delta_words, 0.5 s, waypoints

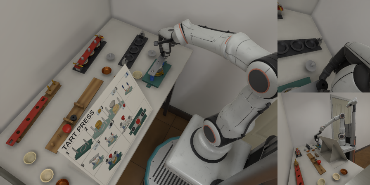R 146 862 793, -1 100 0, -21 0 98, 7, tips 13 47 175, 24 87 178, 9 64 89, -14 61 80, -31 59 72. Base. Camera 973, 2 84 54, 100 -2 0

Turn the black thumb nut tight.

R right 4 up 1 cw 4 tipright 1 close 7t522535487i505462482m500500500r500500500l501500500 B500500500
